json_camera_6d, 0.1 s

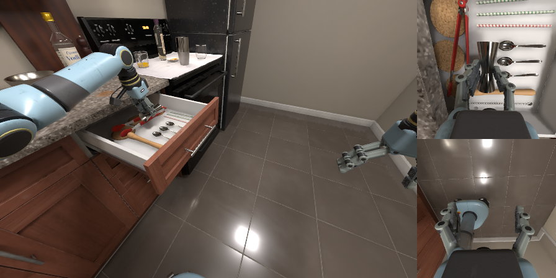R 409 94 351, 0 77 64, 90 28 -33, 104. L -256 -113 606, 9 59 80, 89 32 -33, 27. Camera 384, 0 -77 -64
{"right": {"position": [0.409, 0.094, 0.351], "rotation": [0.435, -0.573, 0.695, 0.901, 0.277, -0.335], "gripper": 0.104}, "left": {"position": [-0.256, -0.113, 0.606], "rotation": [0.454, -0.743, 0.493, 0.887, 0.321, -0.333], "gripper": 0.027}}

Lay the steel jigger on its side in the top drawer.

{"right": {"position": [0.409, 0.094, 0.351], "rotation": [0.435, -0.573, 0.695, 0.901, 0.277, -0.335], "gripper": 0.104}, "left": {"position": [-0.258, -0.109, 0.608], "rotation": [0.419, -0.760, 0.496, 0.901, 0.282, -0.328], "gripper": 0.000}}
